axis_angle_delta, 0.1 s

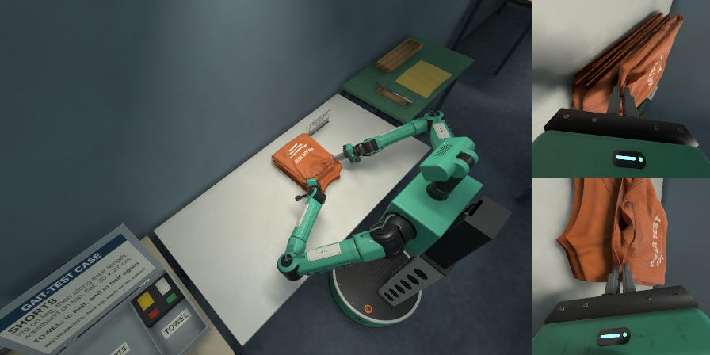R 583 -120 892, 59 55 -59, 53 28 80, 6. L 577 112 892, 65 -50 -58, 54 -23 81, 6. Base. Camera 43 845 2240, 44 -35 -82, -67 -74 -4

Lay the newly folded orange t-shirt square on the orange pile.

right position: -0.5 0.1 -0.5; rotation: -0.92 -0.16 0.37 2.7; gripper: 0.5
left position: -0.6 0.1 -0.5; rotation: 0.97 -0.17 -0.19 2.6; gripper: 0.5
base: 0.0 0.0 0.0
